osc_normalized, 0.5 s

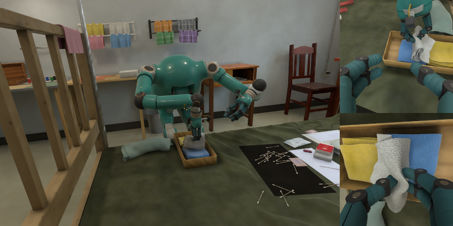R 521 -44 117, -26 1 -96, 96 -3 -26, 4, tips 0 -6 145, 12 15 146, -12 15 146. L 577 136 233, 10 -79 -61, -99 -7 -8, 42, tips 0 30 146, 12 -29 147, -12 -29 147. Base. Camera 1448 -365 597, -93 19 -32, 22 97 -6

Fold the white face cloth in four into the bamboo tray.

[0.223, -0.014, -0.151, 0.003, 0.040, -0.005, 1.00, 0.000, 0.000, 0.000, 0.000, 0.000, 0.000, 0.000, 0.000, 0.000, 0.000, 0.000, 0.000, 0.000, 0.000, 0.000, 0.33, 0.000, 0.000, 0.000, 0.000, 0.000, 0.000, 0.000, 0.000, 0.000, 0.000, 0.000, 0.000]
